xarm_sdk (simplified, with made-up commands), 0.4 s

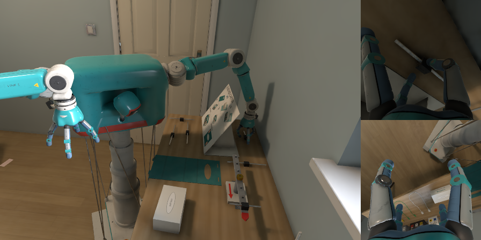R 337 -199 332, -1 0 -100, 20 98 0, 126, tips 0 -73 123, 72 0 123, 0 72 123, -72 0 123. L 116 715 23, -1 -1 -100, 44 90 -1, 35, tips 0 24 123, 96 0 109, 0 -24 123, -96 0 108. Base. Camera 1049 -148 780, -79 37 -49, 39 92 5
right.set_servo_cartesian([337.4, -199.3, 331.7, 180.0, -0.4, 168.4])
right.set_gripper_position(850)
right.move_thumb(0.0, -72.6, 123.2)
right.move_index(72.4, 0.0, 123.3)
right.move_middle(0.0, 72.4, 123.3)
right.move_ring(-72.4, 0.0, 123.3)
left.set_servo_cartesian([116.4, 715.3, 23.5, -179.4, 0.0, 154.1])
left.set_gripper_position(237)
left.move_thumb(0.0, 24.4, 123.0)
left.move_index(96.3, 0.0, 108.5)
left.move_middle(0.0, -24.2, 123.3)
left.move_ring(-95.9, 0.0, 108.4)
base.move(0.0, 0.0, 0.0)

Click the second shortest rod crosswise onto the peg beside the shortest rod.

right.set_servo_cartesian([337.5, -199.2, 331.5, 179.9, -0.4, 168.4])
left.set_servo_cartesian([116.0, 714.1, 24.8, -179.4, 0.0, 154.2])
left.set_gripper_position(235)
left.move_thumb(0.0, 24.6, 123.1)
left.move_index(96.2, 0.0, 108.6)
left.move_middle(0.0, -24.3, 122.9)
left.move_ring(-95.8, 0.0, 108.6)
